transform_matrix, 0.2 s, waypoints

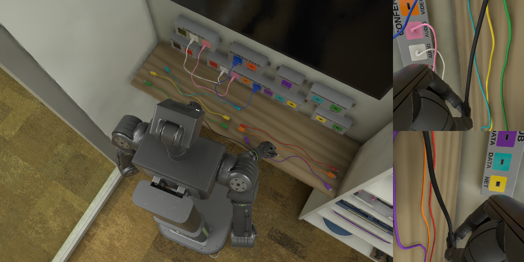R 300 -293 949, 11 -75 -65, 99 14 0, 1, tips 12 29 104, 14 48 106, 5 37 53, -8 34 48, -18 34 43. L 373 143 948, 37 67 -65, -87 49 0, 0, tips 12 -29 104, 14 -48 106, 5 -36 54, -8 -33 50, -18 -33 45. Base. Camera -195 -247 2504, 28 19 -94, 38 -92 -7
right matrix: -0.087 0.990 0.109 0.300 0.643 0.140 -0.753 -0.293 -0.761 0.005 -0.649 0.949; gripper: 0.001; thumb: 0.012 0.029 0.104; index: 0.014 0.048 0.106; middle: 0.005 0.037 0.053; ring: -0.008 0.034 0.048; little: -0.018 0.034 0.043
left matrix: -0.317 -0.874 0.369 0.373 -0.564 0.486 0.667 0.143 -0.762 0.003 -0.647 0.948; gripper: 0.000; thumb: 0.012 -0.029 0.104; index: 0.014 -0.048 0.106; middle: 0.005 -0.036 0.054; ring: -0.008 -0.033 0.050; little: -0.018 -0.033 0.045
base: 0.000 0.000 0.000

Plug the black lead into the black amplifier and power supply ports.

right matrix: -0.200 0.944 0.263 0.300 0.584 0.331 -0.741 -0.236 -0.786 0.005 -0.618 0.959; gripper: 0.000; thumb: 0.016 0.044 0.099; index: 0.017 0.032 0.100; middle: 0.005 0.038 0.053; ring: -0.008 0.035 0.048
left matrix: -0.320 -0.857 0.403 0.362 -0.523 0.515 0.679 0.156 -0.790 0.007 -0.613 0.959; thumb: 0.014 -0.044 0.099; index: 0.016 -0.031 0.099; middle: 0.005 -0.037 0.053; ring: -0.008 -0.034 0.049; little: -0.018 -0.034 0.044
